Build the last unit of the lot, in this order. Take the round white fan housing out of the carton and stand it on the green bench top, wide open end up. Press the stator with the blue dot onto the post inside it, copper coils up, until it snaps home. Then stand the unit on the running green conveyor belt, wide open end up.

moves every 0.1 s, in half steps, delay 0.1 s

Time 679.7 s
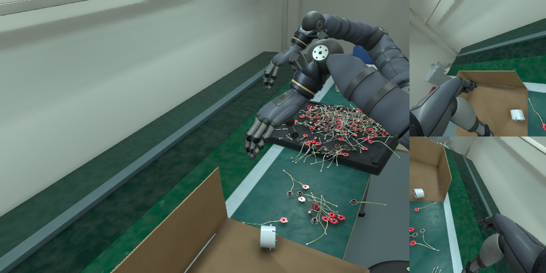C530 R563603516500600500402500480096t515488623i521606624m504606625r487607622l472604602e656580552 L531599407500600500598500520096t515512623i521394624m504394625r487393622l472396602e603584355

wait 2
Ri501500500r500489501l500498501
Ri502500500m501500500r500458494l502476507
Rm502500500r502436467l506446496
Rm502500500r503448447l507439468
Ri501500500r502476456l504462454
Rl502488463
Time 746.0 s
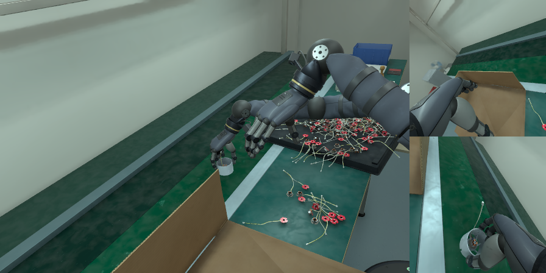C530 R499673504507600499402507482039t515509625i515581625m506545563r490543556l478542551e595635525 L531599407500600500598500520096t515512623i521394624m504394625r487393622l472396602e602584355

R425502568502534510500
R441516554504526509500
R458530538503518507500
R476540519502510504500
R492540506
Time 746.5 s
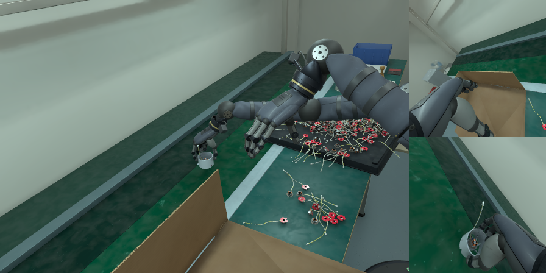C530 R483677518501600499400501506039t515509625i515581625m506545563r490543556l478542551e586632513 L531599407500600500598500520096t515512623i521394624m504394625r487393622l472396602e602584355

R500524500
hold
R499500498
R499500498
hold
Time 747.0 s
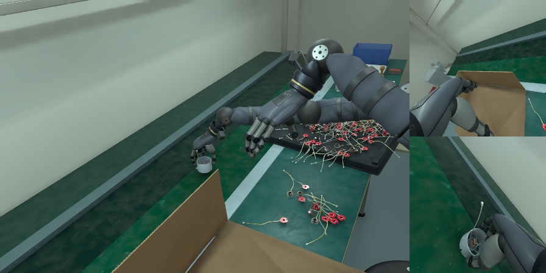C530 R482682518500600500400500507039t515509625i515581625m506545563r490543556l478542551e586633513 L531599407500600500598500520096t515512623i521394624m504394625r487393622l472396602e602584355

hold
hold
R506504508
R511510515
R513512519
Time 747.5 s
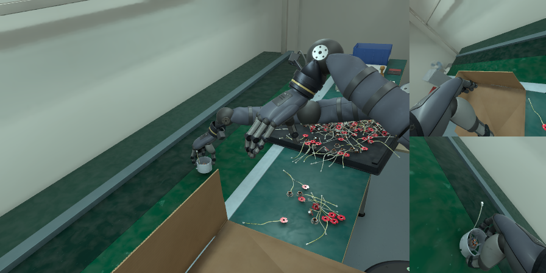C530 R483682519500600500400500507039t515509625i515581625m506545563r490543556l478542551e586633513 L531599407500600500598500520096t515512623i521394624m504394625r487393622l472396602e602584355

R513508519
R513506519
R513504519t501509499i500491499
R513502519t500503500i500497500
R514500516t500499500i500501500e514498522
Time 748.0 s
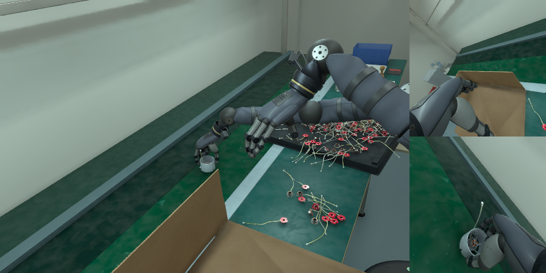C530 R486684525500600500400500507039t515509624i515581625m506545563r490543556l478542551e590636519 L531599407500600500598500520096t515512623i521394624m504394625r487393622l472396602e602584355

R513500519t500498500i501502500
R513500519t500497500i500503500
R513500519t500496500i500504500
R513496519t500489500i500513500m500499505r500498504l500498504
R514486516t500486500i500516500m500500506r500499504l500499503
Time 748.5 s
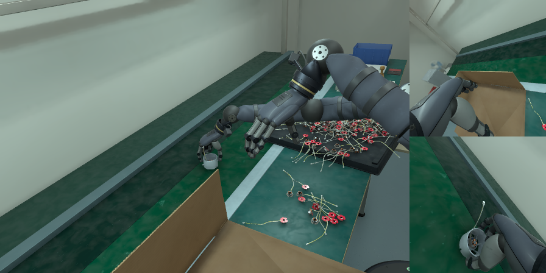C530 R490684529500600500400500507046t515505624i515586626m506545563r490543556l478542551e593635524 L531599407500600500598500520096t515512623i521394624m504394625r487393622l472396602e602584355

R515472515m500500506r500498507l501498506
R519450513i500506499m500500506r500500504l501499503
R525432511m500499505r500500504l500500502
R531418502i500501500m500499504r500500502l500500502
R538412492r500500502l501499502
